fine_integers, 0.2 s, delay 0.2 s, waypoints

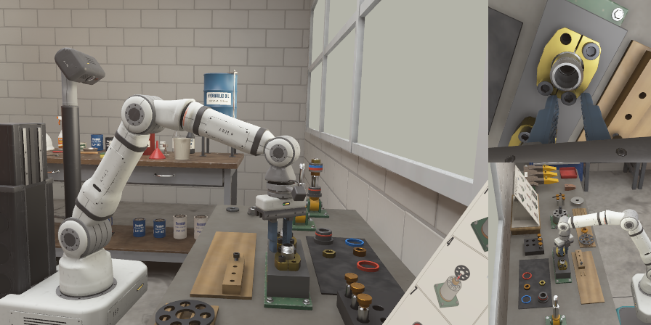R 624 -99 92, 0 0 -100, -82 -57 0, 25. Base. Camera 679 -957 397, -16 98 -13, 99 17 2
62375,-9899,9174,-27752,14614,-11,2457,0,0,0

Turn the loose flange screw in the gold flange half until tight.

62099,-10546,9197,-31302,1778,-112,1213,-36,-6,-9
